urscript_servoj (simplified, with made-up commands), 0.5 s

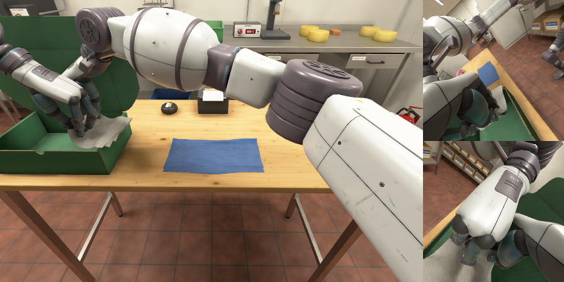R joints 125 -2 -78 67 87 -62 -15, 791 349 115, 13 0 -99, 15 99 2, 0, tips 22 45 154, 30 62 155, 5 60 153. L joints 113 66 -64 97 116 -83 -60, 706 344 115, 8 0 -100, 0 100 0, 0, tips 18 -47 153, 30 -63 155, 5 -63 154. Torso joints 290. Base. Head 0 37. Camera 262 0 413, 80 0 -61, 0 -100 0
right: servoj([2.1800, -0.0314, -1.3643, 1.1781, 1.5162, -1.0772, -0.2690])
right: rq_move(255)
right: set_thumb([0.022, 0.045, 0.154])
right: set_index([0.030, 0.062, 0.155])
right: set_middle([0.005, 0.060, 0.153])
left: servoj([1.9754, 1.1516, -1.1114, 1.6890, 2.0318, -1.4443, -1.0521])
left: rq_move(255)
left: set_thumb([0.018, -0.047, 0.153])
left: set_index([0.030, -0.063, 0.155])
left: set_middle([0.005, -0.063, 0.154])
set_torso([0.290])
set_base([0.000, 0.000, 0.0000])
set_head([-0.0007, 0.6497])

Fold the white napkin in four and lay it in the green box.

right: servoj([2.1993, -0.0847, -1.4748, 1.1132, 1.5758, -0.9770, -0.2773])
right: set_thumb([0.026, 0.082, 0.138])
right: set_index([0.028, 0.039, 0.144])
right: set_middle([0.006, 0.052, 0.149])
left: servoj([1.9230, 1.1873, -1.1183, 1.6605, 2.0342, -1.4252, -1.1391])
left: set_thumb([0.025, -0.083, 0.138])
left: set_index([0.028, -0.039, 0.144])
left: set_middle([0.007, -0.052, 0.149])
